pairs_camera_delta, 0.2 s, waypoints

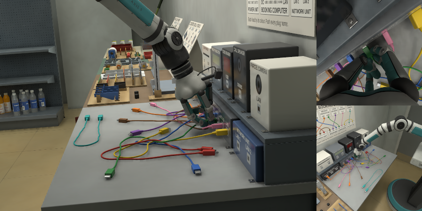R 146 39 1264, 48 85 23, -87 48 5, 28, tips 0 28 100, 14 -2 147, 10 16 148, -10 16 147, -14 -2 147. Base. Camera 379, -7 -97 -23

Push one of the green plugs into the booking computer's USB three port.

position x=+9 y=-5 z=+1 rotation rx=+0.6 ry=+0.6 rz=-2.9 grip=-14 index index_x=-5 index_y=-5 index_z=-2 middle middle_x=+0 middle_y=-7 middle_z=-3 ring ring_x=+2 ring_y=-8 ring_z=-2 little little_x=+7 little_y=-5 little_z=-2 | base forward=+0 left=+0 turn_left=+0.0
